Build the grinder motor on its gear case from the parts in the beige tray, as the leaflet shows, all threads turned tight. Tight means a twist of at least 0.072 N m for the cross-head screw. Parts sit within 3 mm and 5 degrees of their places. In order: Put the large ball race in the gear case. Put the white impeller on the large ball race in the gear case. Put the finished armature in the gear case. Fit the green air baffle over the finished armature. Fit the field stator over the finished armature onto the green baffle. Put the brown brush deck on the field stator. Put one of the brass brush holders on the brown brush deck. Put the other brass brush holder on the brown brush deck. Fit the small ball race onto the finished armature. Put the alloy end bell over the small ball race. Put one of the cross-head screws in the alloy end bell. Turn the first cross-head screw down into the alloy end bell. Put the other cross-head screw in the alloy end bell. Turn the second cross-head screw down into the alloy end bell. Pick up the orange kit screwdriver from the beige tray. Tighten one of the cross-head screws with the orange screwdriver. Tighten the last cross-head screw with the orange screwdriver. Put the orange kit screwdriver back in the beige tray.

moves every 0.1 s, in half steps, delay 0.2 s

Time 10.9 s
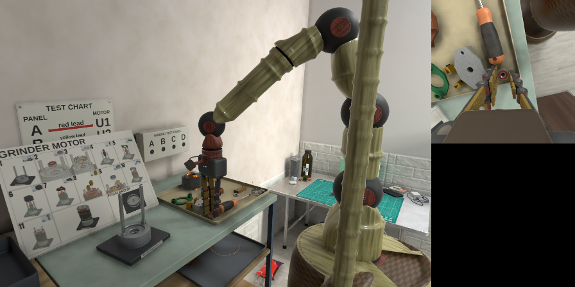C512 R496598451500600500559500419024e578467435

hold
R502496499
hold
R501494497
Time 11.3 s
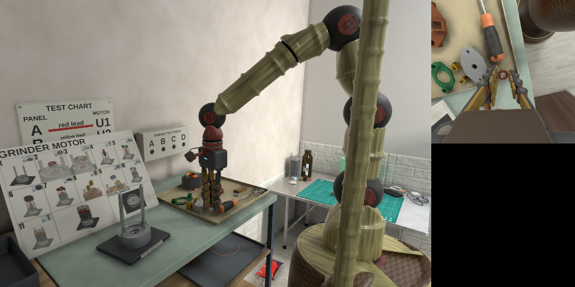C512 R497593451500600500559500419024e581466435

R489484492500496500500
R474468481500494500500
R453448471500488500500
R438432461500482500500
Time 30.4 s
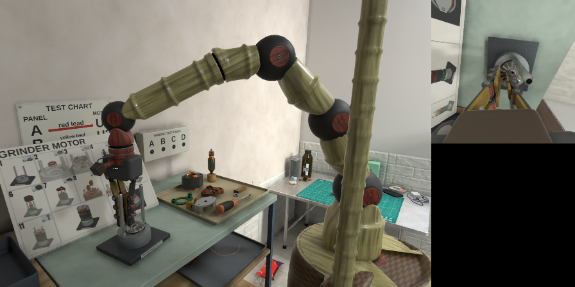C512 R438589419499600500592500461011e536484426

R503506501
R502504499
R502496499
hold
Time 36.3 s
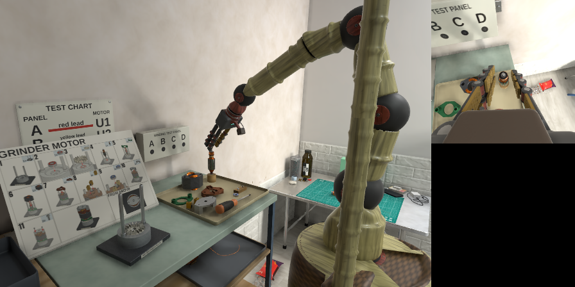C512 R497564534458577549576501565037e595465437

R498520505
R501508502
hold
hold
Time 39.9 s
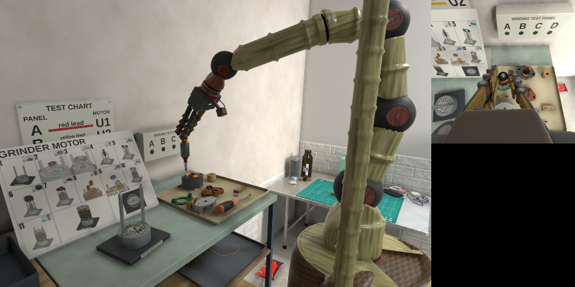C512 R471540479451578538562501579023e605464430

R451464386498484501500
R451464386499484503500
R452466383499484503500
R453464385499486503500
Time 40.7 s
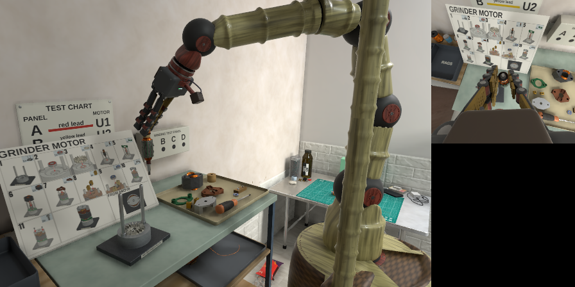C512 R451527432444578528545501589023e593464429

R482532451
R493562477
R502584495
R504584498
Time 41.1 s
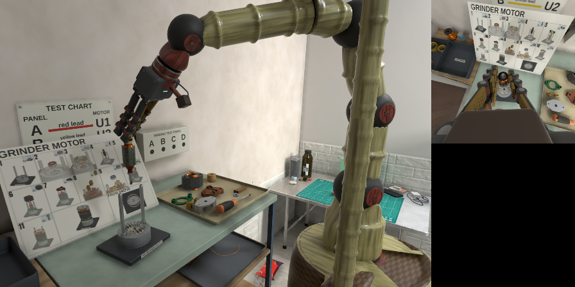C512 R444530417442577525541501591023e585465426

R504586500e472504493
R506582499e469504490
R504566500e474506492
R504546500e479508492
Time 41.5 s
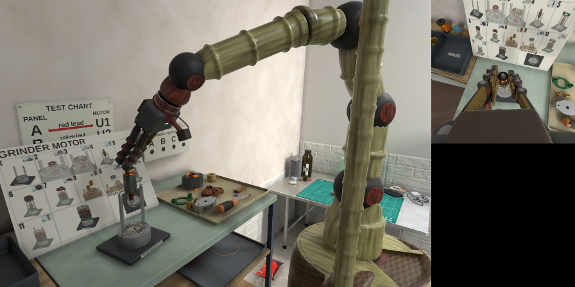C512 R444549417441577525541502591023e582466425

R504518500e485506496
Re491502495
hold
hold
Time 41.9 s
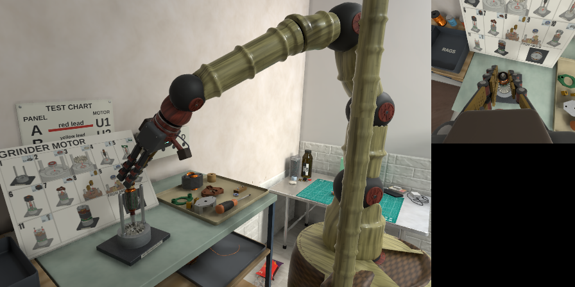C512 R444558417442577525541502591023e578467425

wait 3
R504496498
R504500500
R504504500
R504504500
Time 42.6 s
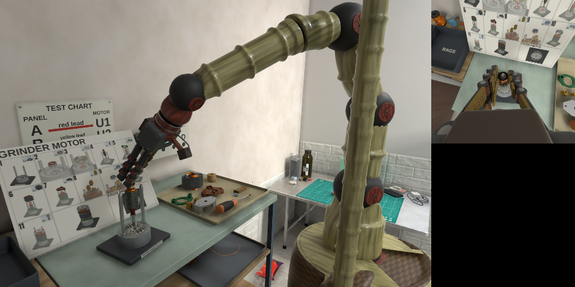C512 R444558417442577525541502591023e578467425

R504504498
R504504498
R504506500
R504506500499500503500
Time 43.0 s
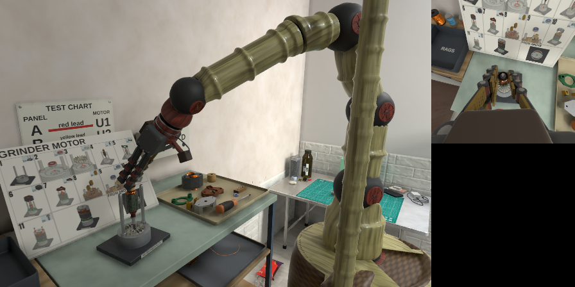C512 R444560417442577525541502591023e578467424

R504506500
R504506500
R502506499
R502506499
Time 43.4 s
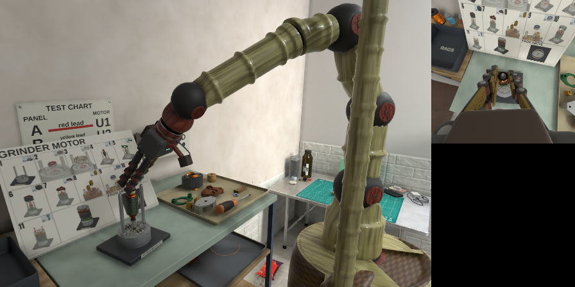C512 R444562417441577525541502591023e578467424

R502506499
R504506500
R504506500
R504506500
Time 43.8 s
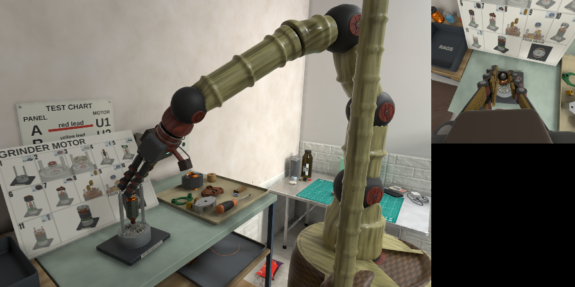C512 R444565417441577525541502591023e576468424

R504506500
R504506498
R502502499
hold
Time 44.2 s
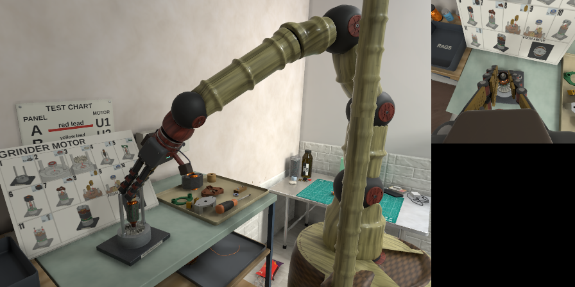C512 R444567417441577525541502591023e576468424

hold
hold
R503496501500500500510
R503496501500500500506
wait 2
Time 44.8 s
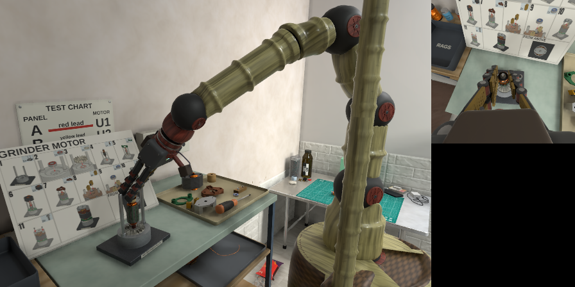C512 R444568417441577525541502591023e575469424

hold
hold
hold
hold
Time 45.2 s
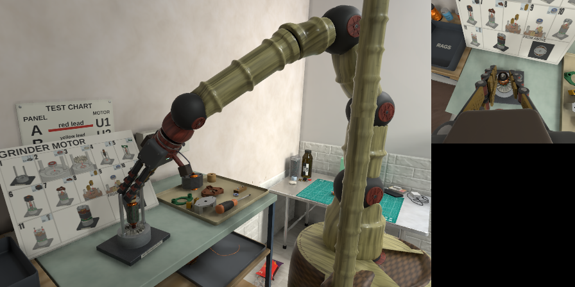C512 R444568417441577525541502591029e575469424

R514478496
R523456492500500500537
R532432492
R535424499497502499500
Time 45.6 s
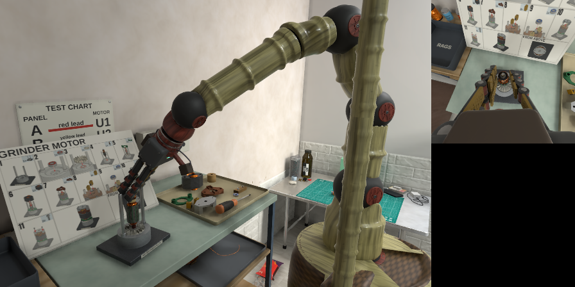C512 R445566417441577525541502591029e576468424

R533428522486514498500
R525442548474530497500
R520478566467540496500
R518514571464546495500
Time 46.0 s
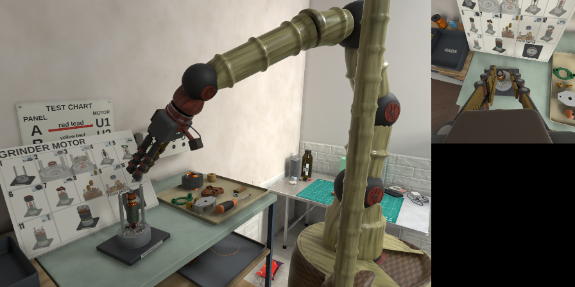C512 R451551419443579523547508588034e586465426

R520536570464550493500
R519536568465552492500
R519534564468552493500
R520534561470552492500
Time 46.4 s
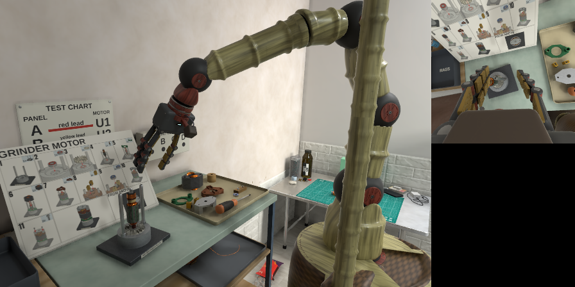C512 R454554432452586519570524567063e587465429

R519536560472554491500
R516534559473554490500
R518532558475554490500
R518532558477556489500
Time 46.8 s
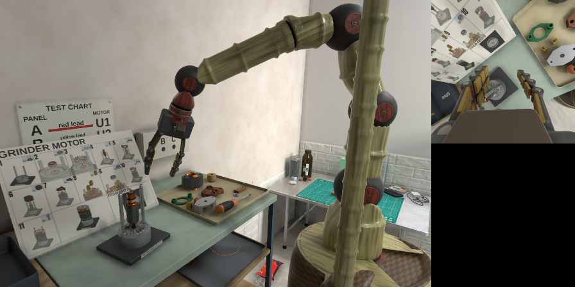C512 R458563446466593514592531524066e581466431

R519534560479556488500
R517534560481556487500
R519536564484558485500
R520536566486558484500
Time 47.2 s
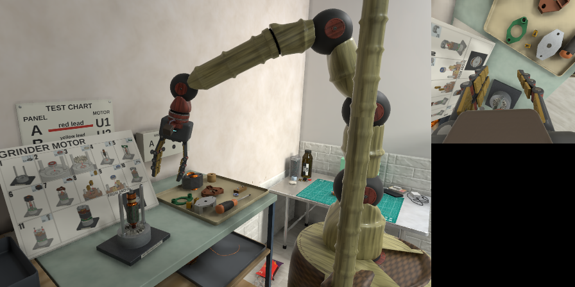C512 R461570459478597508596523481066e574468435

R522542571486558484500
R524546575489556485500
R523556573491548486500
R519562564495538489500
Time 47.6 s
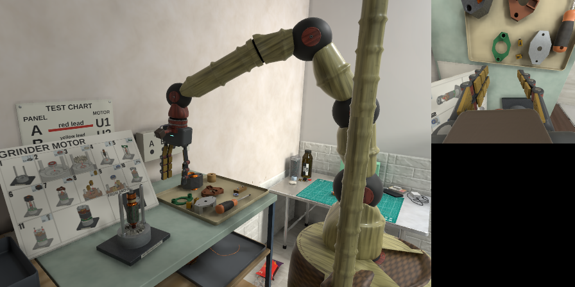C512 R464579473492600503580508441066e564471442

R514556540499522494500
R508542516
R504520500
hold
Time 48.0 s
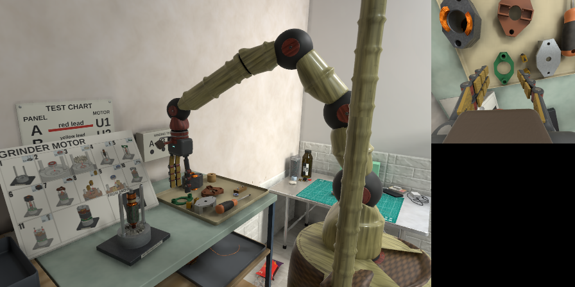C512 R467591484500600500565500424066e555476449

hold
R503496501500500500500
hold
hold
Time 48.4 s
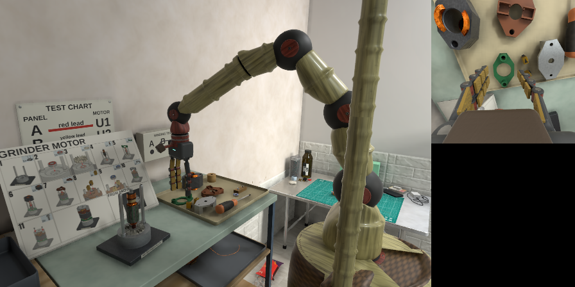C512 R467594484499600501565501424066e554477449

hold
R503516496
R503534496498500501500
R503540496
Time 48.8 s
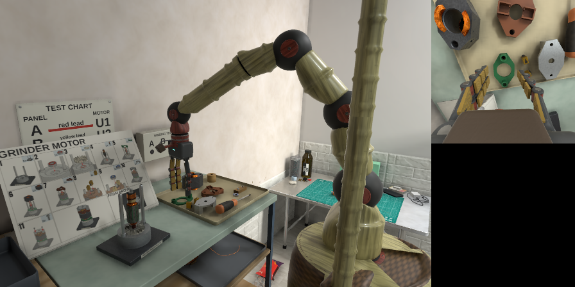C512 R467594484500600501565501424066e554477450

R502528499
R504514498
hold
hold
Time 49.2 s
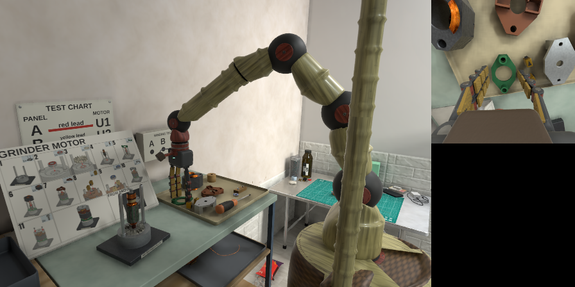C512 R467602484500600500565500424066e551479451

R503496501500500500483
hold
hold
hold
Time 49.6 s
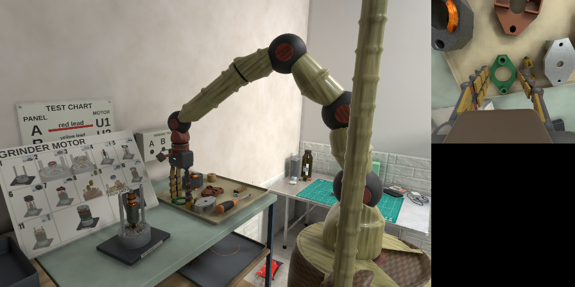C512 R467602484500600500565500424066e551479451

hold
hold
R502494499
R502478499
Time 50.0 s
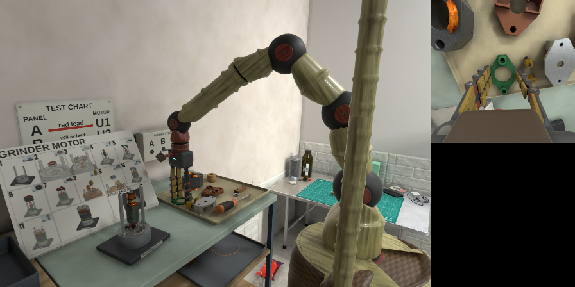C512 R467602484500600500565500424056e551479451

R502462499501500502504
R504454500
R504458500500500500500
R503472501
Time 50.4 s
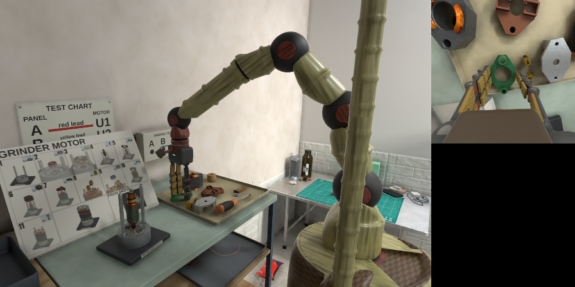C512 R467597484499600500565501424056e553478450

R500488500
hold
hold
hold
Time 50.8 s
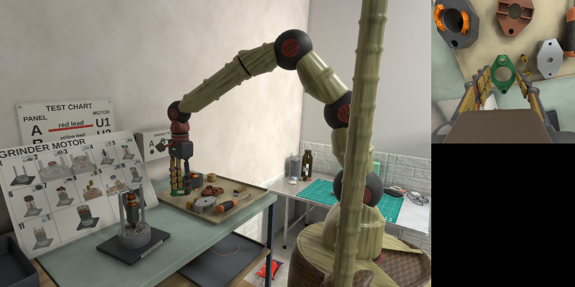C512 R467593484499600500565500424056e554477449

hold
R498482486
R491466467500498500500
R480444443500494500500
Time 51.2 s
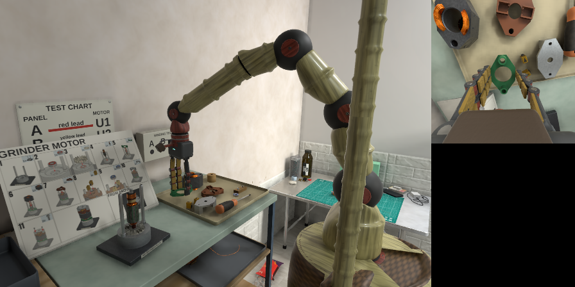C512 R467593484499600500565500424056e554477449

R474432426500492500500
R470422417500490500500
R470418412499488498500
R470416412497488499500
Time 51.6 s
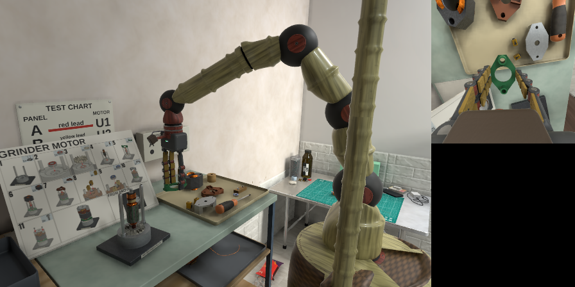C512 R463582471499600501568501427056e556475445

R469416411498488501500
R469418411498486501500
R469418411497486499500
R469418411497486499500
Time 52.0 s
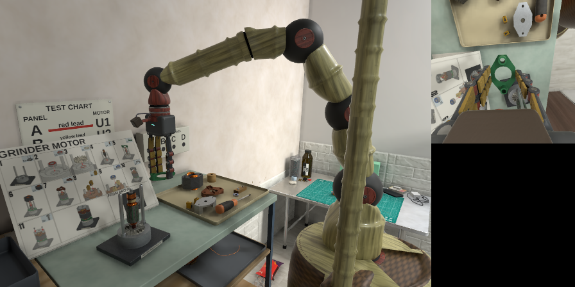C512 R456565452499600501575501433056e557473438

R468418413497486499500
R472422416498488501500
R474436421498488501500
R477474431500490500500
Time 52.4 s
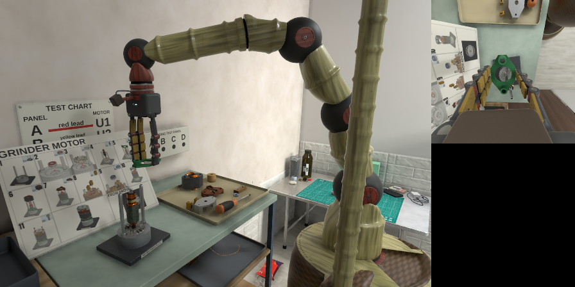C512 R449548434500600500581500441056e554473432

R481516445500492500500
R486560460498494501500
R492578473498494501500
R500570485
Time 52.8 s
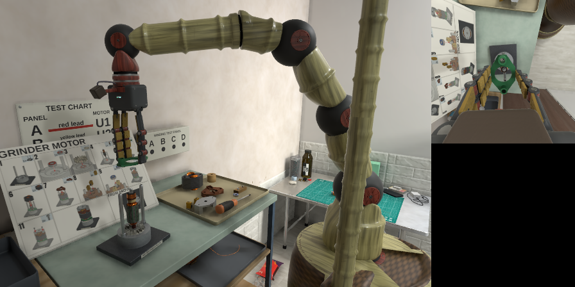C512 R444546420500600500585500447056e548475427

R504548494
R504520498
hold
hold
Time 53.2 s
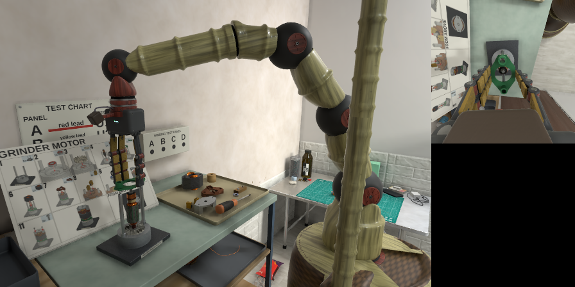C512 R443560418500600500586500449056e546477426

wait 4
R504498500
R504500500
R504502500
R504504500
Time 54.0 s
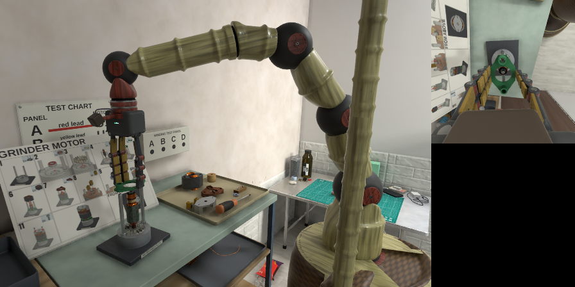C512 R443560418500600500586500449056e546477426

R504504500
R504504498
R502506499
R502506499
